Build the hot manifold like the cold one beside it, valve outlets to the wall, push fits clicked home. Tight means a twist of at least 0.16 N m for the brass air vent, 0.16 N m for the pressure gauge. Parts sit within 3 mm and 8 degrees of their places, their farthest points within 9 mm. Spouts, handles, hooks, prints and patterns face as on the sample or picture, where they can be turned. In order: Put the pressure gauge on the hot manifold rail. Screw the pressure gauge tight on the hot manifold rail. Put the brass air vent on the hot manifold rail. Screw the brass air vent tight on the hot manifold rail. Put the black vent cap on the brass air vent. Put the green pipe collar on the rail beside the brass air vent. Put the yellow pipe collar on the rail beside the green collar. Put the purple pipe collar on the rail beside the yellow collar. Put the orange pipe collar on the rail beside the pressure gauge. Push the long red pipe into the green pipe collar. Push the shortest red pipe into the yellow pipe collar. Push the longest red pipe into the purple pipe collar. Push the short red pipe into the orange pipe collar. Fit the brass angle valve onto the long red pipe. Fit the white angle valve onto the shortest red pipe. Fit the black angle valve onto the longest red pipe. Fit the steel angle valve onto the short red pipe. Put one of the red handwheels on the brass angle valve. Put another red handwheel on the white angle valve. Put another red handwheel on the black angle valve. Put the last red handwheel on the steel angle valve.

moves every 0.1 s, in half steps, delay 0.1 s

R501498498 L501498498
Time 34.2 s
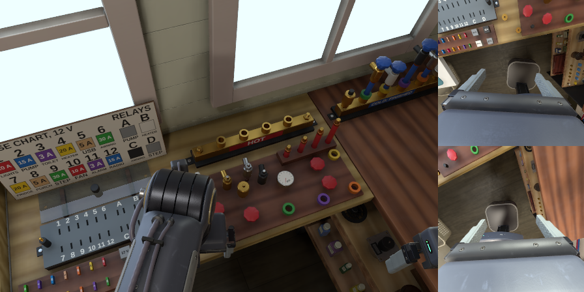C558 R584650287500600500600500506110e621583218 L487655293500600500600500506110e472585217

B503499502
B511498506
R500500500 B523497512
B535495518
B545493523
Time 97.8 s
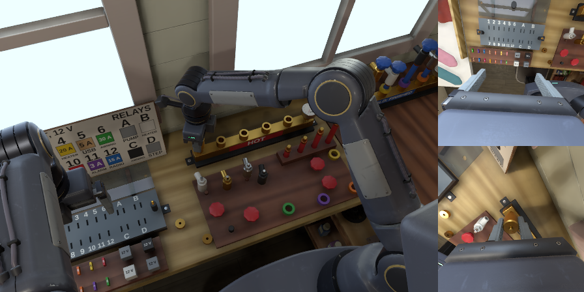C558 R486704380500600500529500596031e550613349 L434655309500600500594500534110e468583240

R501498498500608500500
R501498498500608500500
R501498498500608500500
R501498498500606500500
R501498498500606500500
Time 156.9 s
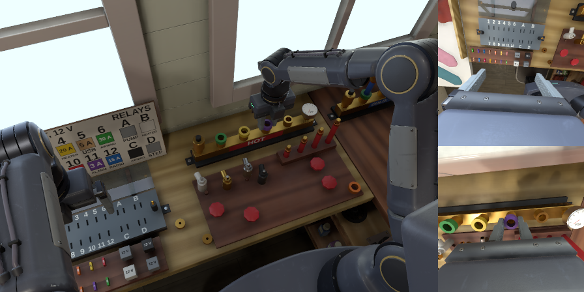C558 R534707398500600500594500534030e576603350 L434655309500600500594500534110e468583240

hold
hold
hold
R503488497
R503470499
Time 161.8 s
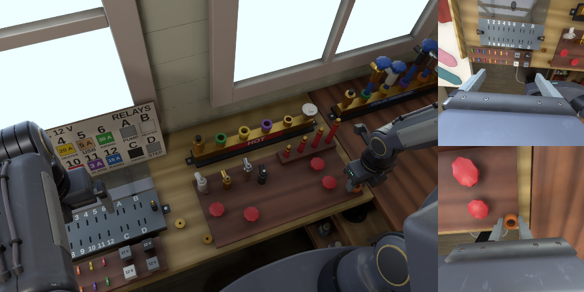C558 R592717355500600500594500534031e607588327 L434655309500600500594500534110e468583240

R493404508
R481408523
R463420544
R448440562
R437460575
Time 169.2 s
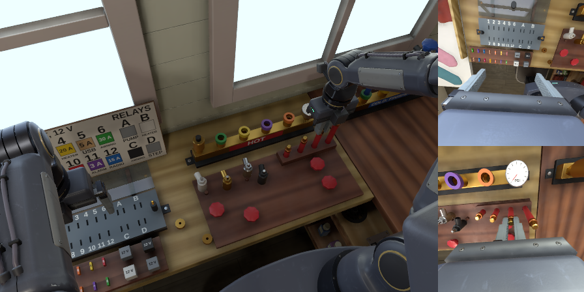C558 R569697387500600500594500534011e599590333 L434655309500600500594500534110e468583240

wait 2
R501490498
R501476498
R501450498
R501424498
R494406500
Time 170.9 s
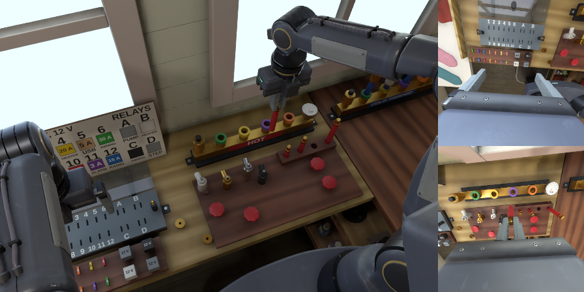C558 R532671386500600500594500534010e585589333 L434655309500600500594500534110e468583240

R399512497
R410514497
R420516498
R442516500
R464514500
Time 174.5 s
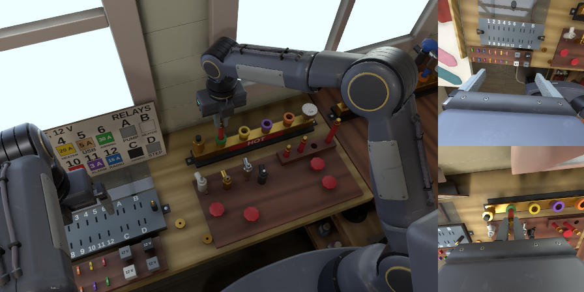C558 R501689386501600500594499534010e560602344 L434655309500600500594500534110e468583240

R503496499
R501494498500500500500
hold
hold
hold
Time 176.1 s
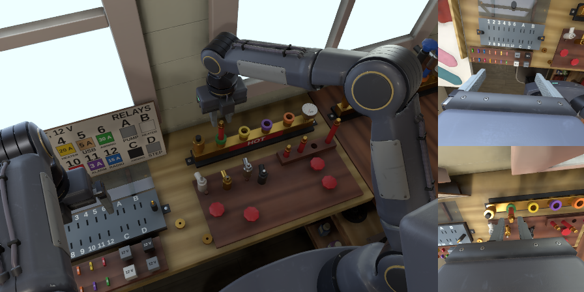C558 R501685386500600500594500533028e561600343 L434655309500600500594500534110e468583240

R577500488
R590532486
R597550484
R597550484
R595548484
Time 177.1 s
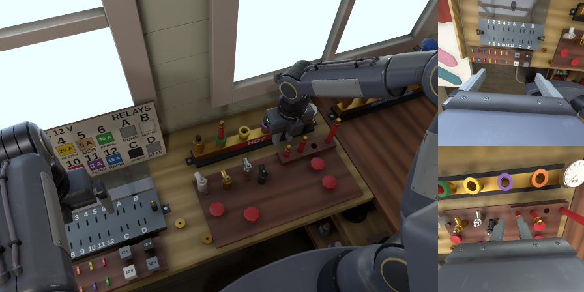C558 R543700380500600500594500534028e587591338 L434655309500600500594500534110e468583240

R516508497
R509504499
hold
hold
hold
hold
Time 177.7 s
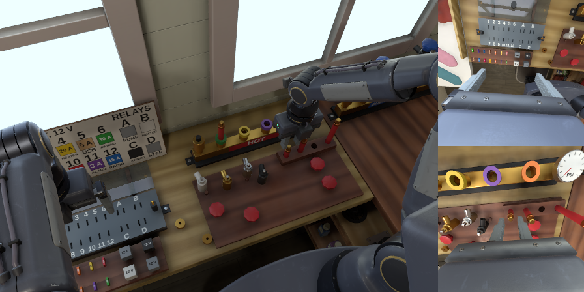C558 R547702379500600500594500533028e588591337 L434655309500600500594500534110e468583240

hold
R501510498
R501520496
R501524496
R501518498
R501510498
hold
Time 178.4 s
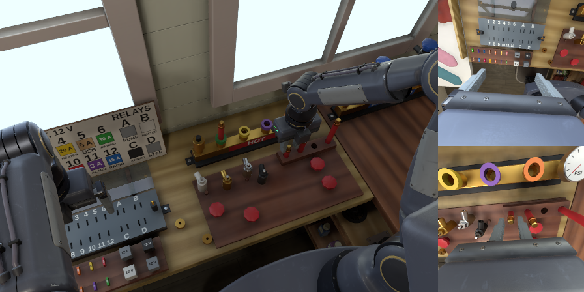C558 R547707379500600500594500534028e587593340 L434655309500600500594500534110e468583240

R501500498
hold
R501498498500500500472
hold
hold
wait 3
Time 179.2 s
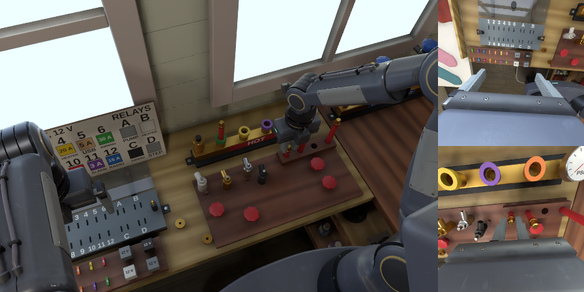C558 R547707379500600500594500533014e586593340 L434655309500600500594500534110e468583240

R502496501
R502482501
R501464498
R498436499
R490418505
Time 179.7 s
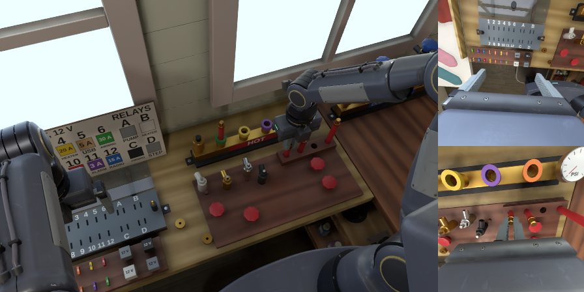C558 R547704379500600500594500533010e588592338 L434655309500600500594500534110e468583240

R460426517
R428448529
R409470539
R409482539
R415490535
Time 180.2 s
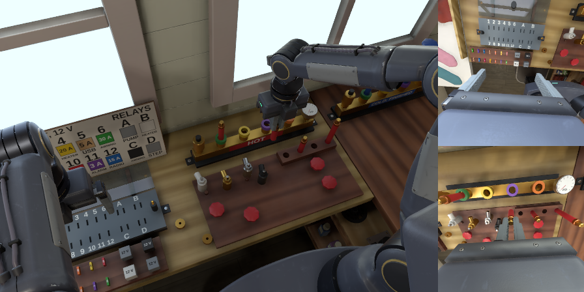C558 R534688385501600500594499534010e583591337 L434655309500600500594500534110e468583240

R430496530
R455504518
R475508510
R490506505
hold
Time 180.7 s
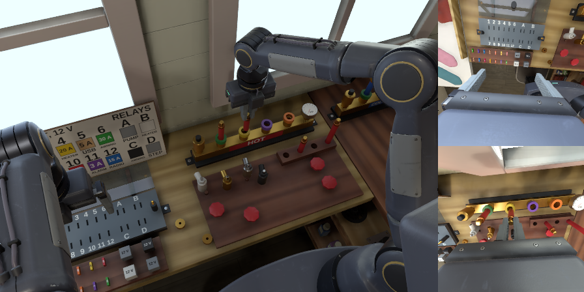C558 R518688391501600500594499533010e571598344 L434655309500600500594500534110e468583240

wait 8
R503500499
hold
hold
R503498499
hold
R503506497
R503514497499498502500
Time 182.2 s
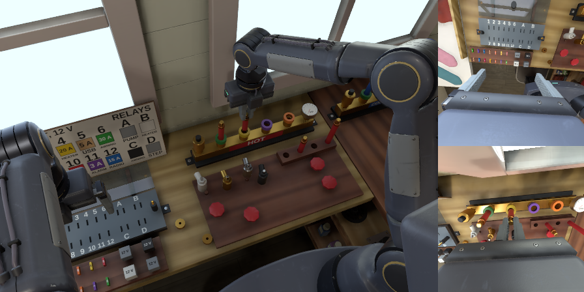C558 R517688392500600500594500533010e571598344 L434655309500600500594500534110e468583240

R505522498
R503524499
R503530499
R502532501
R503528499
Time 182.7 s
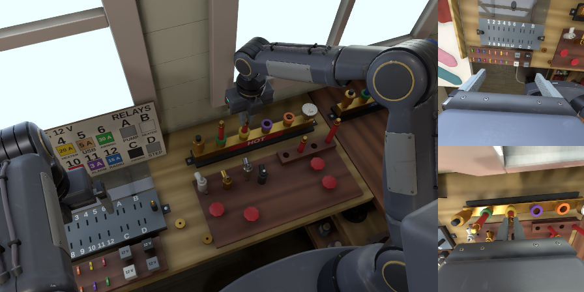C558 R518695392500600500594500534010e570600346 L434655309500600500594500534110e468583240

R501522498
hold
R503504499
hold
hold
R503516499e500510511
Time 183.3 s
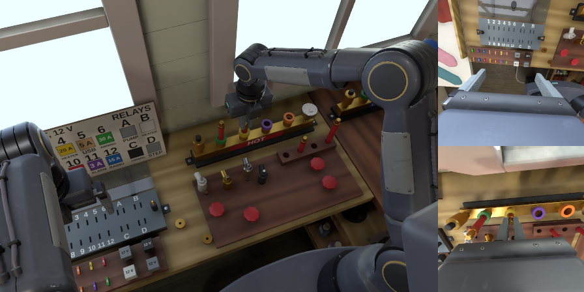C558 R518699392500600500594500534010e569601347 L434655309500600500594500534110e468583240

R503526497499500497500
R503536497
R506544496496500499500
R506544496
R506540496
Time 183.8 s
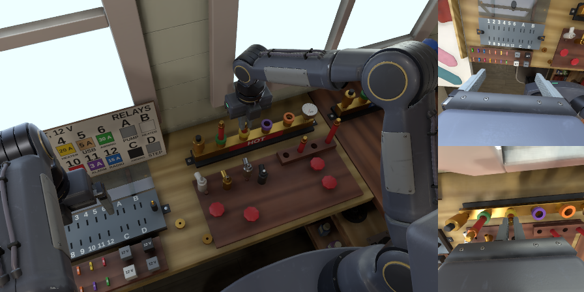C558 R517699392500600500594500534010e569602348 L434655309500600500594500534110e468583240

R506532496
R506522496498500499500
R503508497
R503496497500500500500
R503494497
hold
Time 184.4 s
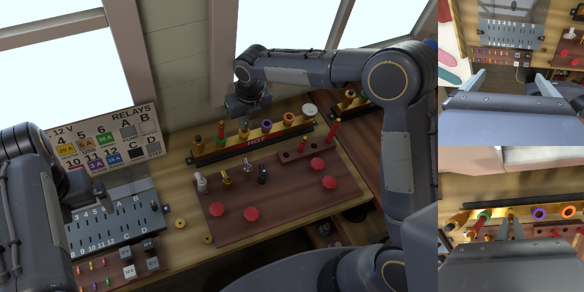C558 R517699392500600500594500534010e570602347 L434655309500600500594500534110e468583240

hold
hold
R503494499500500500518
hold
hold
hold
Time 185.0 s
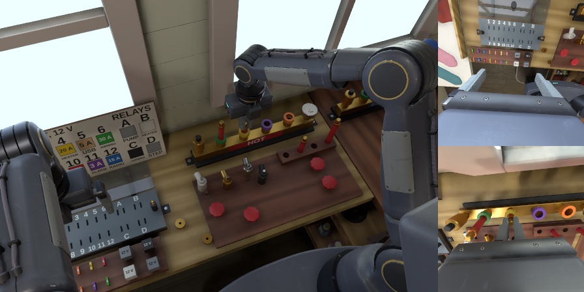C558 R517699392500600500594500534010e570601347 L434655309500600500594500534110e468583240

hold
hold
R501498498
R501484498
R507468498
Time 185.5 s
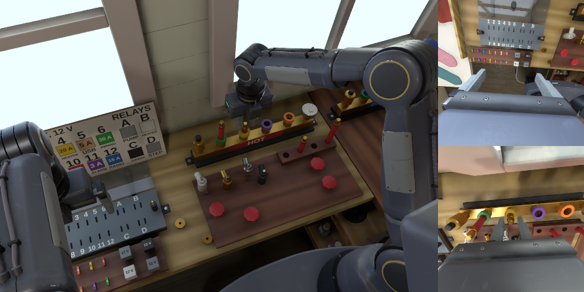C558 R518698392500600500594500534028e570601347 L434655309500600500594500534110e468583240

R535462498
R567464497
R591472495
R602480495
R601486497
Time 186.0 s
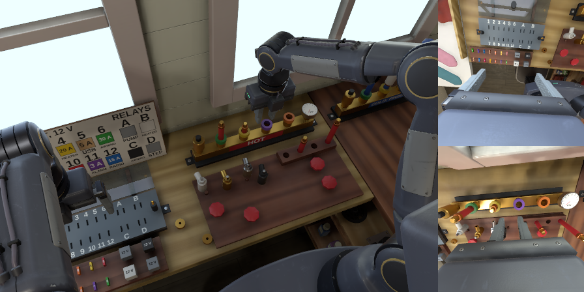C558 R532690391500600500594500534028e580595342 L434655309500600500594500534110e468583240

R601486497
R604488495
R604488495
R602490495
R599492496
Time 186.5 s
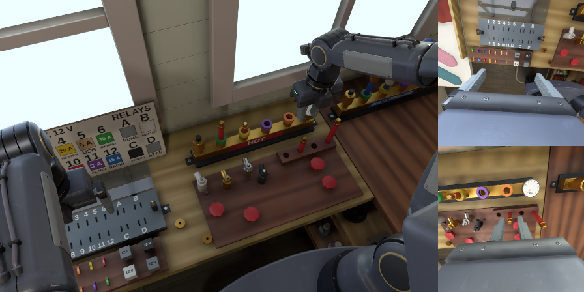C558 R559686391499600500594501534028e596590334 L434655309500600500594500534110e468583240

R589496496
R573500497
R550504497
R527506497
R511506498
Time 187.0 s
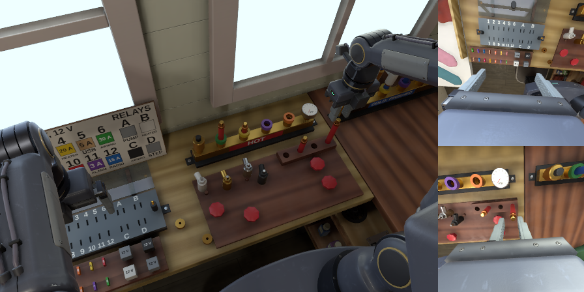C558 R578687390499600500594501534028e605588328 L434655309500600500594500534110e468583240

R504502499
R503500499
hold
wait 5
R499498497
hold
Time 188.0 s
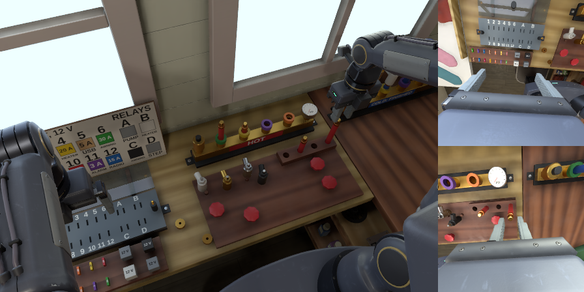C558 R579687390500600500594500534028e605588328 L434655309500600500594500534110e468583240

hold
hold
R498510499
R499520497
R501524498
R501520498
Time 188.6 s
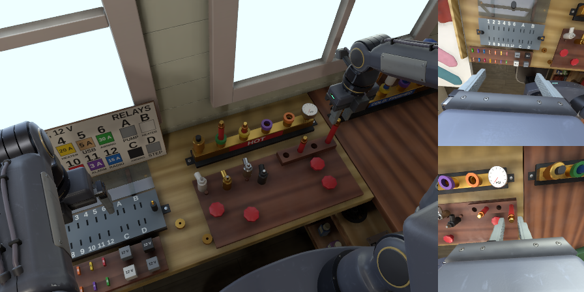C558 R579690390500600500594500534028e604589329 L434655309500600500594500534110e468583240

R501512498
hold
hold
hold
R501498498500500500472
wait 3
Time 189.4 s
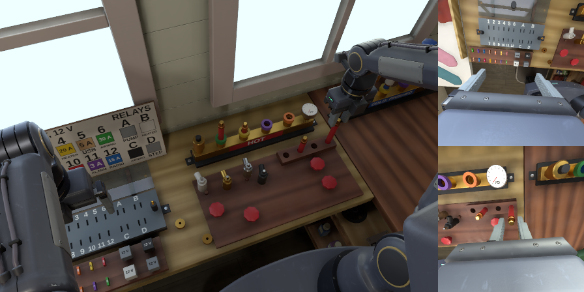C558 R579692390500600500594500534028e604589331 L434655309500600500594500534110e468583240

hold
hold
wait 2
R501490498
R501474498
R498448499
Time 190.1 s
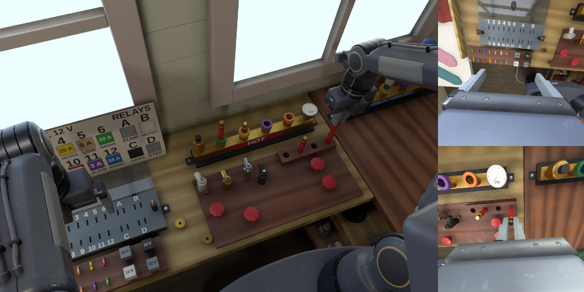C558 R579692390500600500594500534010e604589330 L434655309500600500594500534110e468583240

R494420500
R471416504
R435438510
R407466517
R396482517
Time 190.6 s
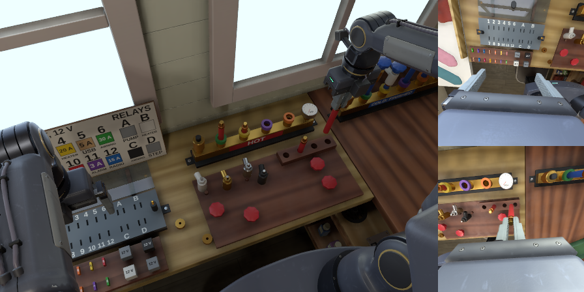C558 R572675391500600500594500534010e603587326 L434655309500600500594500534110e468583240

R396488515
R394488517
R403490516
R412496515
R437504509
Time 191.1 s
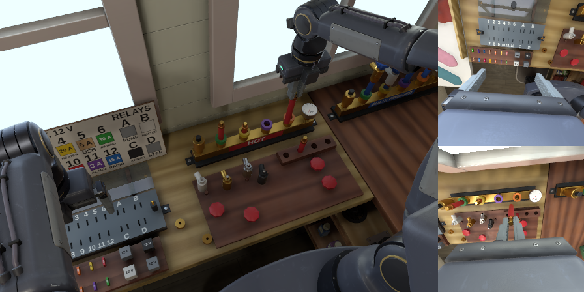C558 R544671396500600500594500534010e590591336 L434655309500600500594500534110e468583240

R462510505
R484508503
R496504501500500500500
R499502497
R501500498
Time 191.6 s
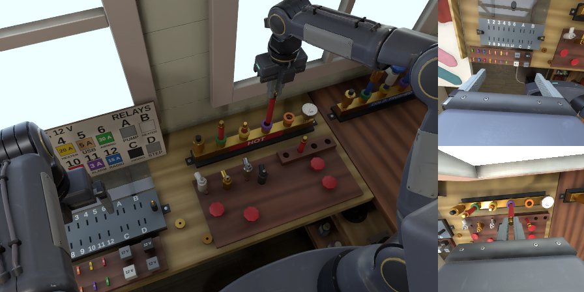C558 R534673398500600500594500534010e583593340 L434655309500600500594500534110e468583240

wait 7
R503498499
hold
hold
hold
R501506496
R501516496499500502500
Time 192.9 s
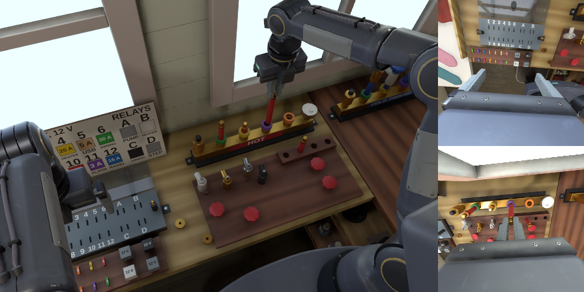C558 R534673398500600500594500534010e583593340 L434655309500600500594500534110e468583240

R503522499
R503524499
R501528498
R501530498
R503528499
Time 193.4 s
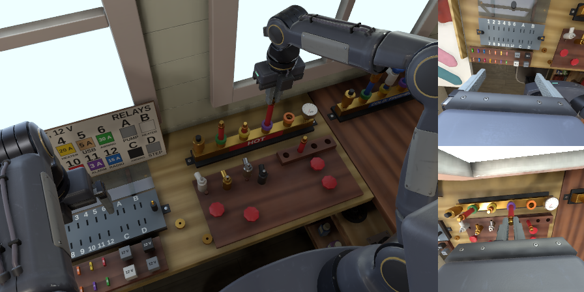C558 R534680398499600499594501534010e583595342 L434655309500600500594500534110e468583240

R503520499
R503512499
hold
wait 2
R501514496
R501524496498500499500
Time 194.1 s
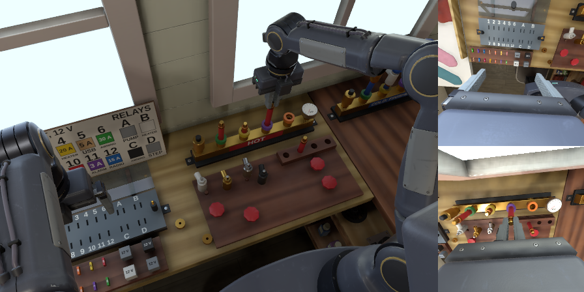C558 R534684398499600499594501534010e582596343 L434655309500600500594500534110e468583240

R503534497496500499500
R504542495
R504542495
hold
R504530495
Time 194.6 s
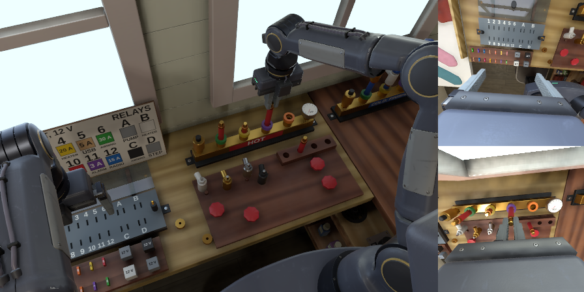C558 R534684398499600500594501534010e581596344 L434655309500600500594500534110e468583240

R503520497498500499500
R503506497
R503496499500500500500
R503492499
hold
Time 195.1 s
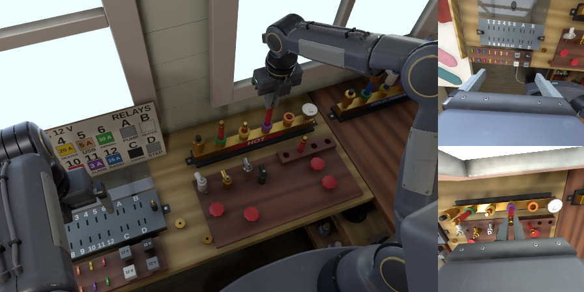C558 R534684398499600499594501534010e582596343 L434655309500600500594500534110e468583240

hold
hold
R503492499500500500518
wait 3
R501498496
hold
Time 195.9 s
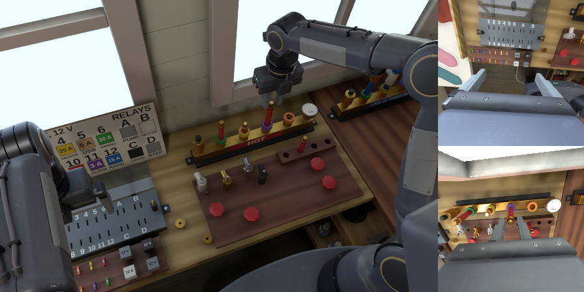C558 R534683398499600500594501534028e582595343 L434655309500600500594500534110e468583240

R501500498
R503484499
R506470496
R523466483
R543472469
